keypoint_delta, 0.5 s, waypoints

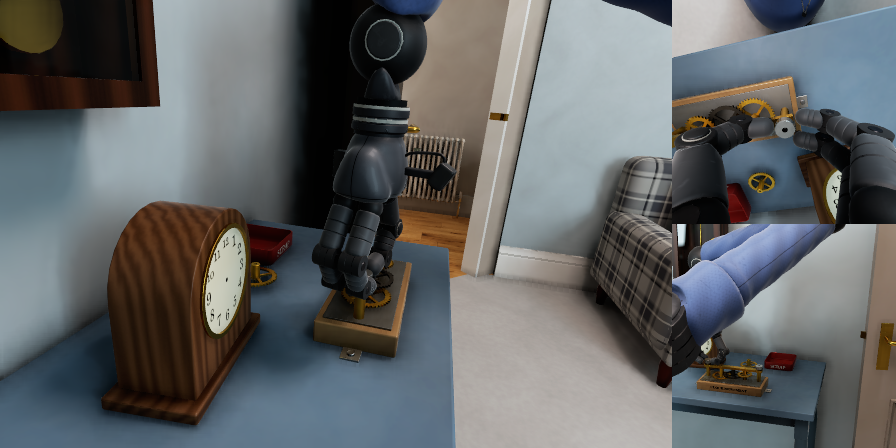R 47 216 436, -1 100 0, -49 0 -87, 24, tips 0 -24 158, 15 22 160, -15 22 160. Base. Camera 299, 2 32 95, 100 -7 0

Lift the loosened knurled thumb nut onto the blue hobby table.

R500500498514500468489500534t500505500i500495500m500496500 B500500500
